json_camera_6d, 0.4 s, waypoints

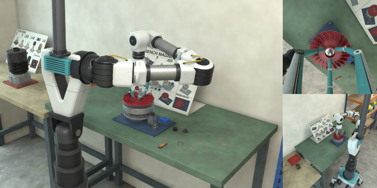R -15 15 1712, -1 93 38, 93 14 -33, 39, tips 0 -25 199, 23 13 199, -22 13 199. Base. Camera 791, 1 -92 -38
{"arm": {"position": [-0.015, 0.015, 1.712], "rotation": [0.359, -0.351, 0.865, 0.933, 0.142, -0.330], "gripper": 0.039, "thumb": [0.000, -0.025, 0.199], "index": [0.023, 0.013, 0.199], "middle": [-0.022, 0.013, 0.199]}, "base": [0.000, 0.000, 0.000]}

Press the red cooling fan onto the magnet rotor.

{"arm": {"position": [-0.014, 0.018, 1.715], "rotation": [0.359, -0.351, 0.865, 0.933, 0.142, -0.330], "gripper": 0.024, "thumb": [0.000, -0.011, 0.195], "index": [0.001, 0.002, 0.192], "middle": [-0.002, 0.002, 0.192]}, "base": [0.000, 0.000, 0.000]}
